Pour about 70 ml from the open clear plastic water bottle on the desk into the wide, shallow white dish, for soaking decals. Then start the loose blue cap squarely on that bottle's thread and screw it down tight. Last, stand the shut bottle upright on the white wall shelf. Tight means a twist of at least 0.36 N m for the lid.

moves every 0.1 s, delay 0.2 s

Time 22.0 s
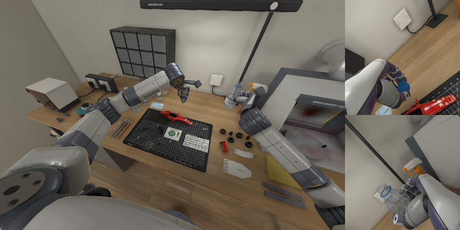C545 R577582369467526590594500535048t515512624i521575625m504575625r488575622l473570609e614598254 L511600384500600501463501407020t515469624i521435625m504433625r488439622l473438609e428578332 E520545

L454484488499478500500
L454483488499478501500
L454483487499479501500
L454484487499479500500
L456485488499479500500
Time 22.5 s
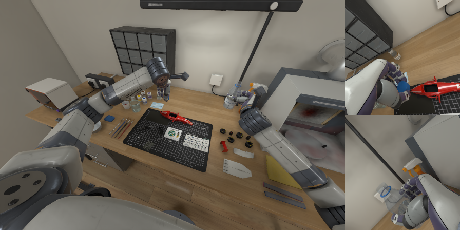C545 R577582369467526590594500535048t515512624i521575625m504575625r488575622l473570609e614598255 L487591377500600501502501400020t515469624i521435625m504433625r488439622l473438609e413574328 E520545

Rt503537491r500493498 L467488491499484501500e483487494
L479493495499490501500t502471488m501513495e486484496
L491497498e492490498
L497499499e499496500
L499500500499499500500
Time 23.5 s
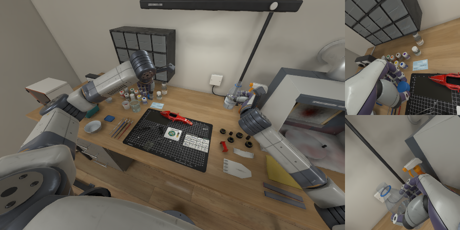C545 R577582369467526590594500535048t516512624i521575625m504575625r487574621l473570609e614598255 L471586373500600500527500404020t514469624i521435625m504433625r488439622l473438609e404568325 E520545

R500484499e500484500 L500484500e500484500
R500478499t500537491r501495499e500479500 L500479500e500480500
R500474500e500477501 L500474499e501477501
R500473500e500476502 L500473500e501476501
R500476500e500478501 L500476500e500478500
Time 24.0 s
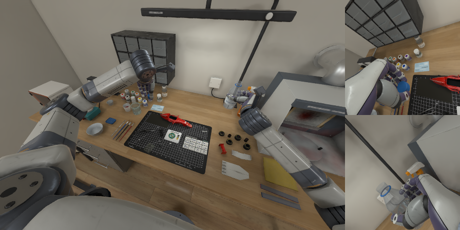C545 R577581369467526590594500535048t516512624i521574625m504575625r487574621l473570609e614599255 L472585373500600500527500404020t514469624i521435625m504433625r488439622l473438609e404569325 E520545

R500478500e500479500 L500479500e500479500
R500479500e500479500 L500480500e500479500
R500479500e500479500 L500479500e500479500
R500479499e500479500 L500479500e500479500
R500479499e500479500 L500479500e500479500
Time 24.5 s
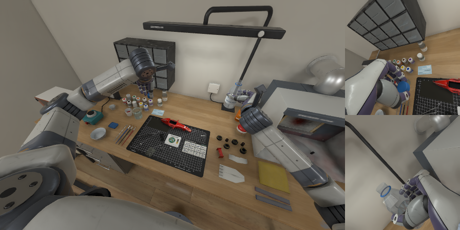C545 R577580369467526590594500535048t515512624i521574625m504575625r488575621l473570609e614597255 L471584373500600500527500404020t514469624i521435625m504433625r488439622l473438609e405568325 E520545

R500480500e500479500 L500480499e500480500
R500479500e500479500 L500479500e500479500
R500478500e500479500 L500478500e500478500
R500479500e500479500 L500479500e500479500
R500480500e500479500 L500480500e500480500
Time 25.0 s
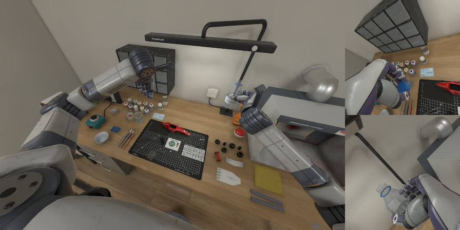C545 R577580369467526590594500535048t515512624i521574625m504575625r488575621l473570609e614597255 L472584373500600500527500404020t514469624i521435625m504433625r488439622l473438609e405567325 E520545

R500483500e500480499 L500483500e499481499
R500488499e500484498 L500488500e498485498
hold
hold
hold
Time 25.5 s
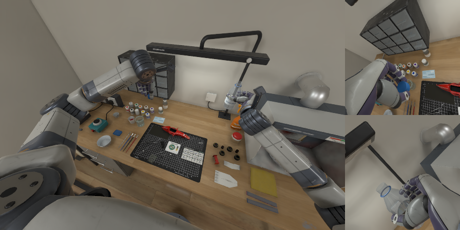C545 R577582369467526591594500534048t515512624i521574625m504575625r488575621l473570609e614598255 L472586373500600500527500404020t514469624i521435625m504433625r488439622l473438609e404568325 E520545

L500499500
hold
B500501501
R500499500 B500506505
B500516514
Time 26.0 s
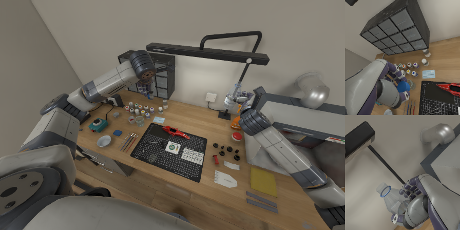C545 R577582369467526590594500535048t515512624i521574625m504575625r488575621l473570609e614598255 L472586373500600500527500404020t514469624i521435625m504433625r488439622l473438609e404568325 E520545

B500528525
B501539536
B502548544
B504555550
B507560554
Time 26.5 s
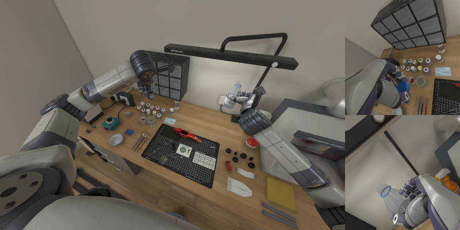C545 R576582369466526590594500535048t515512624i521574625m504575625r488575621l473570609e614598255 L471586373500600500527500404020t514469624i521435625m504433625r488439622l473438609e404568325 E520545

B509563557
B512563558
B515562558
Lt504471489m500514494 B517558555
B517552550
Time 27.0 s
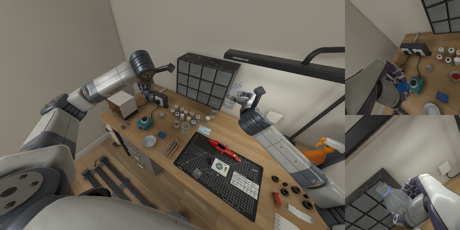C545 R577582369467526590594500535048t515512624i521574625m504575625r488575621l473570609e614598254 L472586373500600500527500404020t514469624i521435625m504433625r488439622l473438609e405568325 E520545

B516544543
B515534534
B512524525
Lt503470487m501512495 B507514515
hold
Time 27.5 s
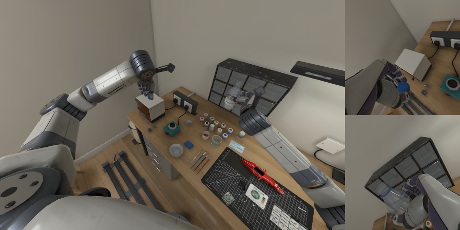C545 R577582369467527590594500534048t515512624i521574625m504575625r488575621l473570609e615598254 L472586373501600500527499404020t515470624i521436625m503434624r488439622l473438609e405568324 E520545

hold
R498504494500498499500 B500500500
R492512492499496497500
R481524488498492493500
R474533483497489490500e505506482
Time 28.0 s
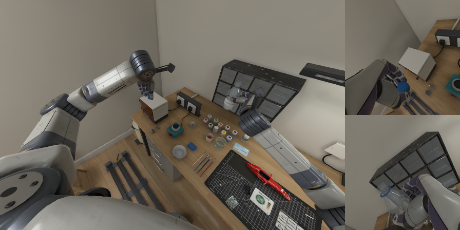C544 R575584368465528589593499537048t515512624i521574625m504575625r488575621l473570609e614599254 L471585373500600500527500404020t515470624i521436625m503434624r488439622l473438609e404568325 E520545

R472538478497488489500e505506481
R473538477497488490500e504506483
R472538478497487490500 Lt502470488
R472538479496487489500
R471539479496487489500
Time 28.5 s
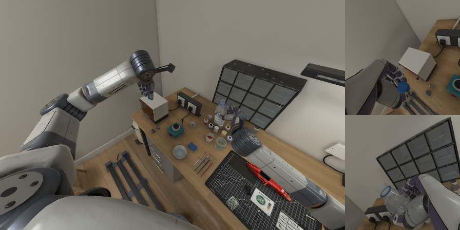C545 R560604357453540579581485556048t515512624i521574625m504575625r488575621l473570609e616602244 L472586373500600500527500404020t515470624i521436625m503434624r488439622l473438609e404568325 E520545

R472538479497487489500e500504490
R472538479497487489500e500503493
R472538478496488489500e498504495
R472538479496488489500t500537491i499479495m501488497e496506496
R472536480497488489500e496506499
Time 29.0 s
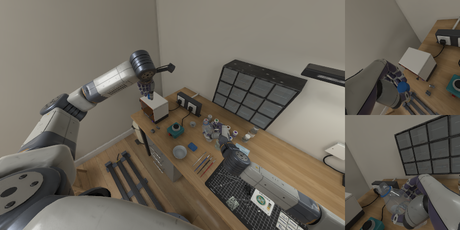C545 R545625345446555564562474574048t515512624i521574625m504575625r488575621l473570609e616606239 L472586373500600500527500404020t515470624i521436625m503434624r488439622l473438609e404568325 E520545

R480529486498491485500
R489520492499495482500
R495513497499498480500
R496511499500500480500
R496511500501500479500e491501515
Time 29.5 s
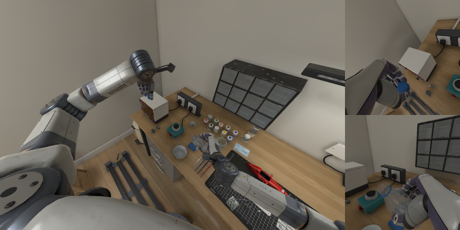C545 R536640338457572555542462583048t515512624i520574625m504575625r488575621l473570609e613608241 L472586373500600500527500404020t515470624i521436625m503434624r488439622l473438609e404568325 E520545

R495512500501500479500
R494513500500500480500
R493515499500500480500
R491516499501500479500
R490516500501500480500e481507515
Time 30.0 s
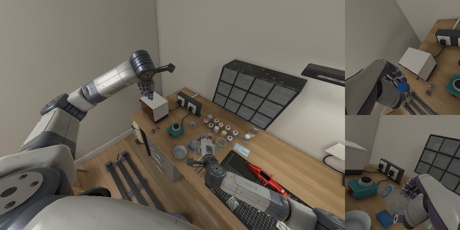C545 R535647338486582556524448582048t515512624i520574625m504575625r488575621l473570609e607610248 L472586373500600500527500404020t515470624i521436625m503434624r488439622l473438609e404568325 E520545

R491512500500500485500e485505513
R494507500500500491500e490503508 Lt501470488
R497503499500500496500t504540489i500476494m500486497r500496500l500497500
hold
hold
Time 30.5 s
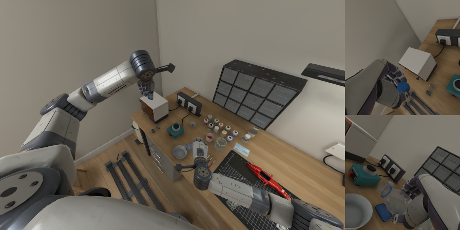C545 R532653338506582557512443581048t515512624i520574625m504575625r488575621l473569609e600613253 L472586373500600500527500404020t514470624i520436625m503433624r488439622l473438609e405568325 E520545

Rm500486496r500495499l500498500
hold
hold
Lt505470488
hold
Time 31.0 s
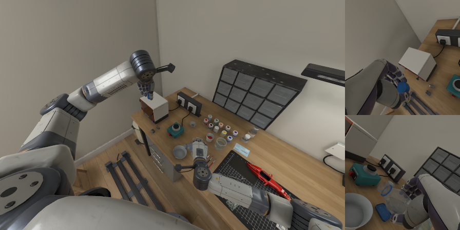C545 R532653338506582557512443581048t517512625i520574626m503574626r487573621l473566609e600613253 L472586373500600500527500404020t513470624i520436625m503433624r488439622l473438609e404568325 E520545

hold
R500502502500501495500
R498506504500501488500
R497508504501500486500
R497507502501500488500
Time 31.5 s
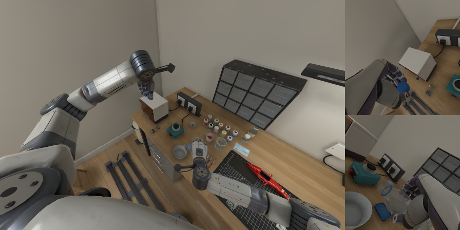C545 R532654339513582557508442581048t517512625i520574626m503574626r487573621l473566609e598613255 L472586373500600500527500404020t514470624i520436625m503433624r488439622l473438609e404568325 E520545

R498505501500500490500
R498502500500500491500
R499500500500500493500
R499499500500500495500
R499500500500500497500e498498505
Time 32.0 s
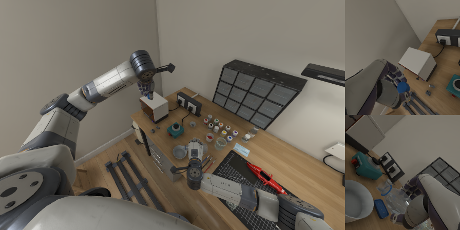C545 R531656339527577557497441581048t517512625i520574626m503574626r487573621l473566609e593615257 L472586373500600500527500404020t514470624i520436625m503433624r488439622l473438609e404568325 E520545

R499500499500500497500
R499500499500500497500
R499499500501500497500
R499499500501500498500
R499500500500500498500
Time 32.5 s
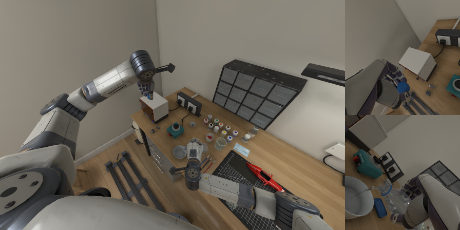C545 R531656339531575558494441581048t517512625i520574626m503574626r487573621l473566609e592614259 L472586373500600500527500404020t514470624i520436625m503433624r488439622l473438609e404568325 E520545

R499500500500500497500
R500499500500500497500
R500498500500500497500
R499498500500500497500
R499498500500500497500
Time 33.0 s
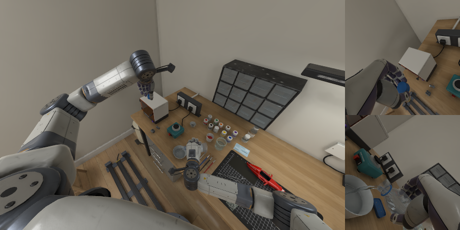C545 R531656339535574558491441580048t517512625i520574626m503574626r487573621l473566609e592614260 L472586373500600500527500404020t514470624i520436625m503433624r488439622l473438609e404568325 E520545

R499498500500500498500
R499499499500500498500
R499499499500500497500
R499498500500500497500
R499498500500500497500
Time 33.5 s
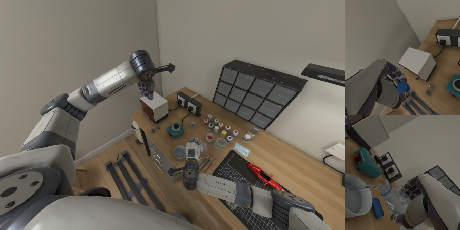C545 R531655339539572558488442580048t517512625i520574626m503574626r487573621l473566609e591614260 L472586373500600500527500404020t514470624i520436625m503433624r488439622l473438609e404568325 E520545

R499498500500500497500
R499499500500500497500
R499499500
Lt505470488
R501500500500500502500
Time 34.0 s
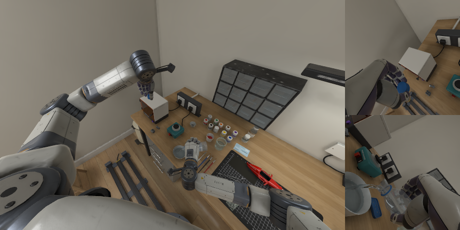C545 R530654339542570558485442580048t517512625i520574626m503574626r487573621l473566609e590614261 L472586373500600500527500404020t514470624i520436625m503433624r488439622l473438609e404568325 E520545

R502502500500500505500
R503504500500500508500
R503504500500500512500e508499495
R504502500500500515500
R504500500499500515500
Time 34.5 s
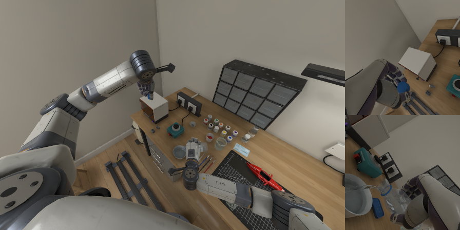C545 R531656339533575558492441580048t517512625i520574626m503574626r487573621l473566609e592614259 L472586373500600500527500404020t515470624i520436625m503434624r488439622l473438609e404568325 E520545

R503496500499500515500
R503490500499500516500
R502490500500500512500
R501494500
R500499499500500501500
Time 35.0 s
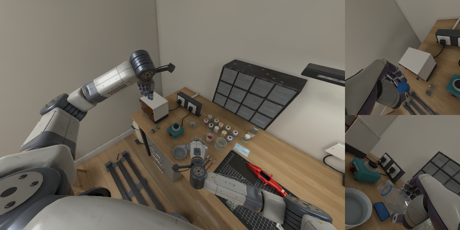C545 R532653339512581557508442581048t517512625i520574626m503574626r487573621l473566609e598613255 L472586373500600500527500404020t515470624i520436625m503434624r488439622l473438609e404568325 E520545

hold
R500500500
hold
hold
hold
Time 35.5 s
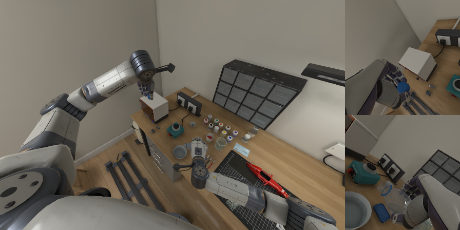C545 R532653339512582557509442581048t517512625i520574626m503574626r487573621l473566609e598613255 L472586373500600500527500404020t515470624i520436625m503434624r488439622l473438609e404568325 E520545

hold
hold
hold
Lt503470488i500520492
hold
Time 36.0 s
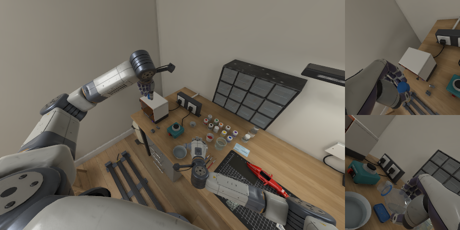C545 R532653339512582557509442581048t517512625i520574626m503574626r487573621l473566609e598613255 L472586373500600500527500404020t515470624i520436625m503434624r488439622l473438609e404568325 E520545

hold
R500496500501502502500 L503499499500498500500
R500492500503503505500e500500500 L507497497500496500500e507494505
R501484501505506511500e499502498 L514493494500493500500e513488510
R501478502507509515500e497505496 L520491491500490500500e519481514
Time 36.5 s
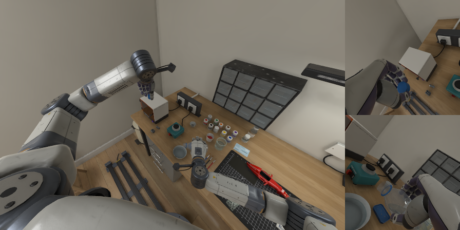C545 R532652339510581558512441580048t517512625i520574626m503574626r487573621l473566609e598614254 L473585373500600500529500404020t514470624i523437625m504434624r488439622l473438609e406567326 E520545

R500475502508511517500e494507495 L524490490500489500500e520469515
R500474502508511517500 L523489490500488500500e520457513
R500474502508511517500e495504497 L521489490500488500500e520454510
R500475502508511517500e490509497 L521490490500488500500t505470488e522457508
R499475502508511517500e487511496 L522490490500488500500e525460506
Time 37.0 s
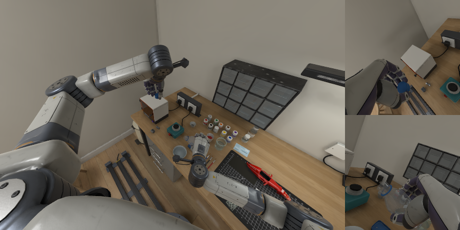C545 R531639341498574568545440566048t517512625i520574626m503574626r487573621l473566609e595617253 L484581368500600500548500412020t514470624i523437625m504434624r488439622l473438609e416550333 E520545

R499475502508511517500e486510498 L523489490500488500500e528462504
R499474502509510517500e486508500 L522489490500488500500e529465502
R500475502509510517500e485508501 L522490490500488500500e529469500
R499475502508511517500e482507502 L522489490500488500500e530471499
R499476502508511516500e480506503 L522489491500488500500e530473497
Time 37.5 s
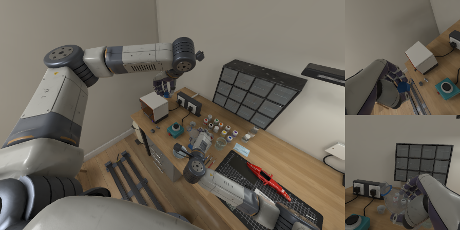C545 R531624342491560579574451546048t517512625i520574626m503574626r487573621l473566609e588621252 L496575362500600501567500426020t515470624i523437625m504434624r488439622l473438609e431530335 E520545

R499475503508511517500e479506504 L522490491500488500500e531474495
R499475503508510517500e479506505 L522490490499489500500e530477494
R498475502508511517500e477505506 L522490489499489500500e531478493
R498475502508511517500e476504507 L522491490500488500500e531480491
R498475502508511517500e475503507 L523493490500487500500e533483491
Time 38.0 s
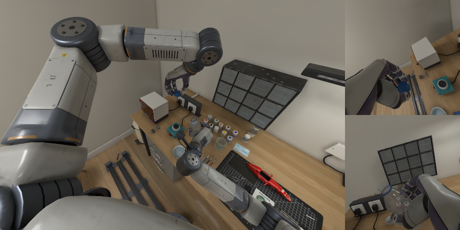C545 R530611344491545589593472524048t517512625i520574626m503574626r487573621l473566609e577624254 L508569357500600500581500442020t515470624i523437625m504434624r488439622l473438609e447517332 E520545

R499477502508510516500e476502507 L523496490500487500500e532487491
R499482502506508512500e481500506 L522500490500487500500e531491492
R499489502504505508500e488500505 L521505491500486500500e530496492
L519510491500486500500e529498492
R500499500 L519513491500486500500e528498491
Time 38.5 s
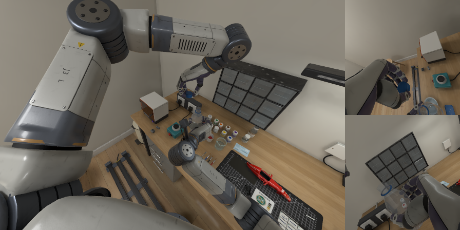C545 R530600345496533594600495506048t517512625i520574626m503574626r487573621l473566609e566625257 L520568352500600501593501464020t515470624i523437625m504434624r488439622l473438609e464511327 E520545

L519513492500486500500e528499491
L518513492500486500500e526500491
L513510494500490499500e519499492
L507506496500494499500e512498494
L503502498500497500500
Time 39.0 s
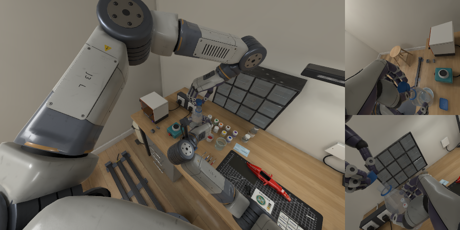C545 R530600345496532595600496506048t517512625i520574626m503574626r487573621l473566609e566625257 L529575348500600500599501487020t515470624i523437625m504434624r488439622l473438609e478511323 E520545

hold
R500499500
hold
hold
L499502500
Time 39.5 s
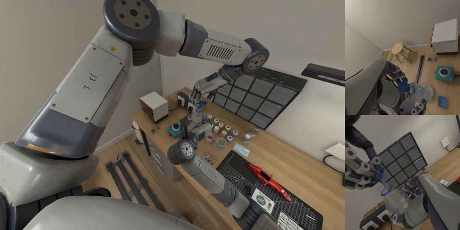C545 R530599345496532595600496506048t517512625i520574626m503574626r487573621l473566609e566625257 L530575347499600501600501490020t515470624i523437625m504434624r488439622l473438609e480511322 E520545

L498504500500500499500
L498506500
L498507500499500499500
L499508500
L500507500
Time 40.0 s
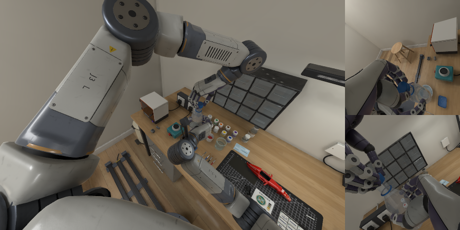C545 R530599345496532595600496506048t517512625i520574626m503574626r487573621l473566609e566625257 L529578347501600500599499490020t515470624i523437625m504434624r488439622l473438609e478511323 E520545

L500507500
L500507500
L500506500
L500504500
hold
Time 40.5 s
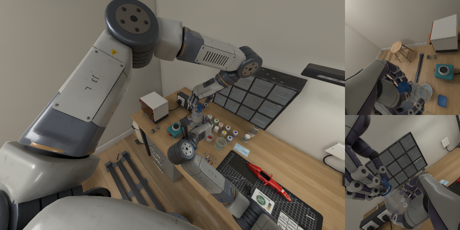C545 R530599345496532595600496506048t517512625i520574626m503574626r487573621l473566609e566625257 L529581347501600500599499490020t515470624i523437625m504434624r488439622l473438609e478513324 E520545

hold
hold
R500499500500499500500 L500501499500505500500
R500499500500498500500 L501502499500511500500
R501498500500496500500 L501502499500519500500
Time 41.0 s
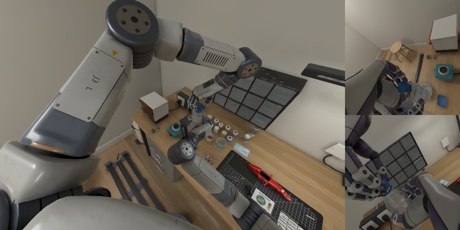C545 R530600345495532594600496507048t517512625i520574626m503574626r487573621l473566609e566625257 L529582347501600500599499488020t516470624i523437625m504434624r488439622l473438609e478513324 E520545

R501498500501495500500 L501501499500526500500
R501499500501494500500 L501501499500532500500e486489499
R501499500500493500500t503541489i500475494m501485496 L501502499500534500500
R501499500500493500500 L500502498500535500500
R501499500500493500500 L501502498500536500500
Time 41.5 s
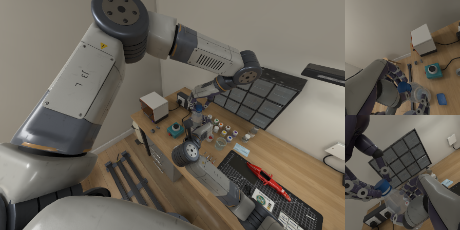C545 R530600345486532594599496516048t517512625i520574626m503574626r487573621l473566609e571625255 L529582347501600500582499443020t516470624i523437625m504434624r488439622l473438609e472509324 E520545

R501499500500493500500 L500502498500536500500e476492501
R501499500500494500500 L500502498500535500500
R501498500500494500500 L500501498501535500500t504470488i497520492m502512495
R501499500500493500500 L500502498500535500500
R501499500500493500500 L499502498500536500500e467502505
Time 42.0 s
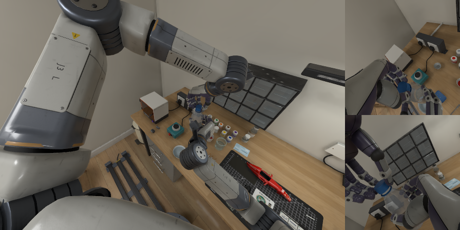C545 R530599345476532592596496526048t517511625i520574626m503574626r487573621l473566609e576625253 L530582347500600500538500407020t516470624i523437625m504434624r488439622l473438609e462506324 E520545

R502499500500493500500 L499502499500536500500i499519493m500511496
R501499500500493500500 L499502498500535500500
R501499500500493500500 L499502498500535500500t501469488m500510496e466510504
R502499501500493500500 L499502499500536500500
R502499501500493500500e516494499 L498502499500536500500t499469488
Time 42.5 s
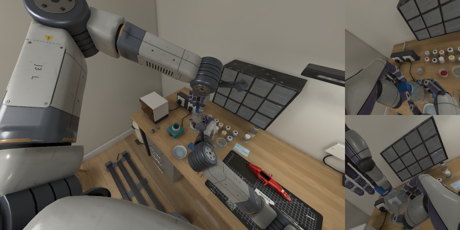C545 R530600345463532587592496540048t517511625i520574626m503574626r487572621l473566609e584624250 L530582346500600500469500405020t518471624i519436625m504435624r488439622l473438609e442509327 E520545

R501499500500493500500 L498503499500536500500
R501499500500494500500 L498502499500535499500e473515502
R502499500500494500500 L498502500500535499500
R502499500500493500500 L498502500500535500500
R502499501500493500500 L498503500500536500500
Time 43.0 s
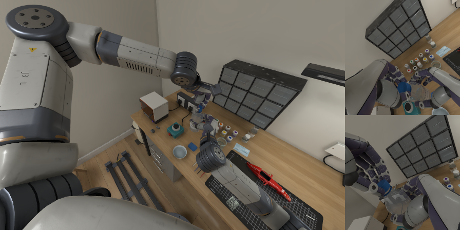C545 R530600346453532582586496551048t516511625i520574626m503574626r487572621l473566609e591621249 L529582345500600500418501443020t517471624i519436625m504435624r488439622l473438609e427516329 E520545

R502499501500493500500t504542489 L498502500500535500500
R502499501500493500500 L498502501500535500500t499469488
R502499501500493500500 L498502501500536500500
R502499500499493501500 L498503501500536500500e508525509
R501499500499493501500 L498503501500535500500
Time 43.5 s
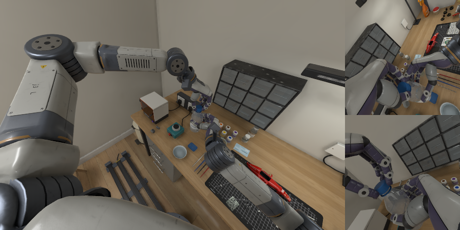C545 R531600346443532576579495561048t517511625i520574626m503574626r487572621l473566609e598618247 L528582345500600501400500504020t515471624i519436625m504434624r488439622l473438609e424530333 E520545

R502499500500493500500 L499502501500535500500
R502499500501494500500 L499502501500534500500
R501499500500495500500 L499502501500529500500e521510506
R501499500500496500500 L499502501500523500500
L499502500500521501500
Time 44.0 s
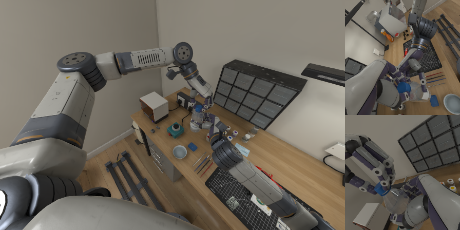C545 R531600346435533569572496570048t518511625i520574626m503573626r487572621l473566609e603614246 L528582346502600501419501559020t515471624i519436625m504434624r488439622l473438609e433539337 E520545

L499503500500521501500
L499502501501522501500
L499502501501522501500t495469487e520499501
L499502501500522501500
L499502500500522500500t491470487
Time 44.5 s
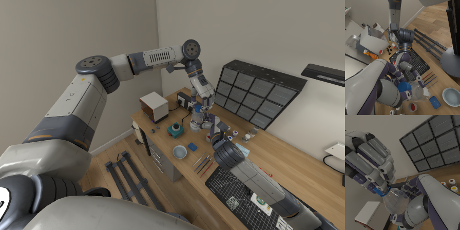C545 R531600346434533568571496570048t518511625i520573626m503573626r487572621l473566609e604614245 L528582346501600501446500584019t521470625i519435625m504436624r488439622l473438609e443541338 E520545

L499502500500522500500
L499502501501521501500
L500502501501514501500t490471487i502521492
Lt488472488
hold
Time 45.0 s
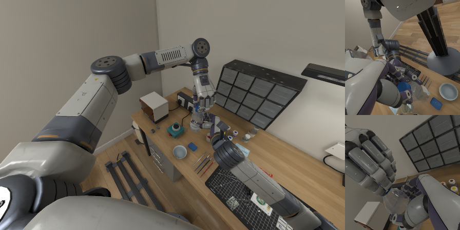C545 R531600346435533568571496570048t518511625i520573626m503573626r487571621l473566609e604614246 L528582346501600501477500597018t521469624i519436625m504435624r488439622l473438609e452542338 E520545

hold
L499501500500506500500
L500502501500510500500
L500502500500509500500
hold
